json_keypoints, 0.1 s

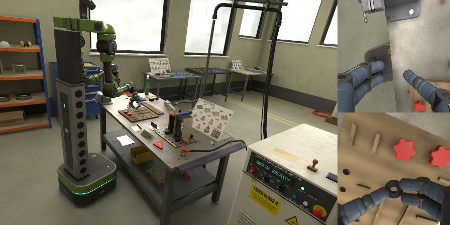R 463 -169 840, -1 1 -100, -21 98 1, 15, tips 0 -16 129, 12 16 131, -12 17 130. L 444 161 972, -26 13 -96, 85 -43 -29, 30, tips 0 24 146, 12 -23 147, -12 -23 147. Base. Camera -952 -1634 1617, 75 55 -36, 62 -78 10
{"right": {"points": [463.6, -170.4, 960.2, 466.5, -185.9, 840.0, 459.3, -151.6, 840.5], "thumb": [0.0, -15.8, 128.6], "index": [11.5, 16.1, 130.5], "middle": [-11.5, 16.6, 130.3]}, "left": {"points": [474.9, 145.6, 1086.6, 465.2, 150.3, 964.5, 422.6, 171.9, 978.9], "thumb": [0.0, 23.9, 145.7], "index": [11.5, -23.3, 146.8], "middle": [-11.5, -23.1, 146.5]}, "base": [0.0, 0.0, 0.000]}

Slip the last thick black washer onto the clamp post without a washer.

{"right": {"points": [456.6, -247.6, 988.5, 456.2, -255.7, 868.4, 453.7, -235.3, 868.8], "thumb": [0.0, -8.8, 125.6], "index": [11.5, 10.1, 128.5], "middle": [-11.5, 11.6, 128.3]}, "left": {"points": [475.1, 145.3, 1086.4, 465.6, 150.0, 964.3, 422.7, 171.7, 978.8], "thumb": [0.0, 23.8, 145.8], "index": [11.5, -23.4, 147.0], "middle": [-11.5, -23.0, 146.2]}, "base": [0.0, -0.1, 0.000]}
